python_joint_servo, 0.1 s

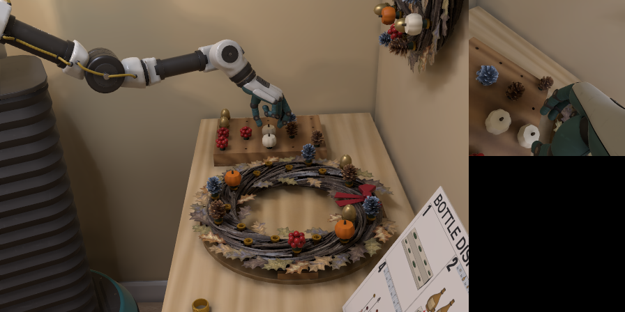R joints 49 2 44 -18 -60 33, 681 -304 78, 0 0 -100, 86 -50 0, 39, tips 15 20 124, 24 74 125, 6 74 125, -10 41 66, -22 39 60. Torso joints 416. Base. Camera 90 -1549 721, 32 82 -47, 92 -39 -6
arm.servo_j([0.853, 0.040, 0.767, -0.316, -1.052, 0.585])
arm.gripper.move(0.039)
arm.move_thumb(0.015, 0.020, 0.124)
arm.move_index(0.024, 0.074, 0.125)
arm.move_middle(0.006, 0.074, 0.125)
arm.move_ring(-0.010, 0.041, 0.066)
arm.move_little(-0.022, 0.039, 0.060)
torso.move(0.416)
base.move(0.000, 0.000, 0.000)

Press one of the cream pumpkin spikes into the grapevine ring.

arm.servo_j([0.848, 0.040, 0.765, -0.316, -1.044, 0.589])
arm.gripper.move(0.040)
arm.move_thumb(0.015, 0.018, 0.124)
arm.move_index(0.024, 0.075, 0.125)
arm.move_middle(0.006, 0.075, 0.125)
